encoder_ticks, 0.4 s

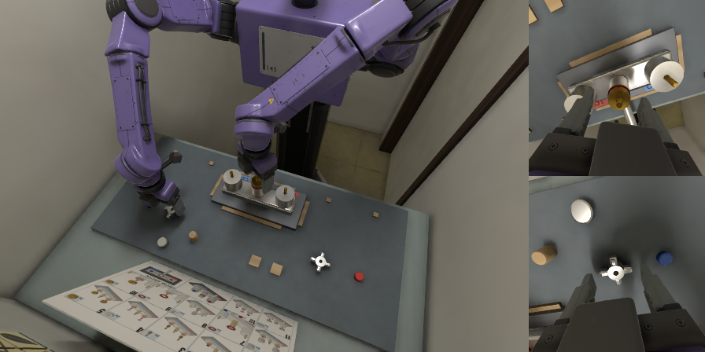R joints 122 15 24 81 -21 -60 41, 580 -201 60, 0 0 -100, 2 -100 0, 69. L joints 140 3 40 103 -19 -60 41, 445 26 139, 0 0 -100, -51 -86 0, 67. Torso joints 765. Base. Camera 798 199 744, -50 -22 -83, -38 92 -2
3439,2215,2323,2966,1811,1364,2520,69,3643,2082,2505,3223,1834,1366,2513,67,765,0,0,2048

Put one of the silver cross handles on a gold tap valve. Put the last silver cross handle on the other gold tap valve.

3438,2215,2323,2964,1812,1363,2520,69,3666,2163,2420,3209,1854,1334,2508,69,765,0,0,2048
